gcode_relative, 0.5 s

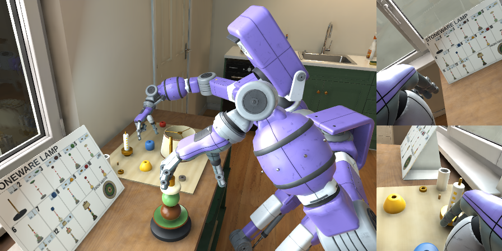R 445 -519 84, -14 39 -91, 93 36 1, 60, tips 15 -6 124, 15 93 126, 6 43 74, -10 40 66. L 493 230 362, 0 0 -100, -91 42 0, 96, tips 15 12 123, 21 -106 124, 4 -106 125, -13 -107 122. Base. Camera 675 669 722, -31 -84 -44, -94 34 3

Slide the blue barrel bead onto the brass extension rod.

T1 G91 G1 X-3.3 Y6.6 Z-9.8 A-0.5 B-0.1 C-0.5 S34.2
T1 M100 (thumb) 1.2 15.1 -0.5
T1 M100 (index) 1.1 -15.9 -1.1
T1 M100 (middle) 0.0 0.0 -1.9
T1 M100 (ring) 0.0 0.0 -2.1
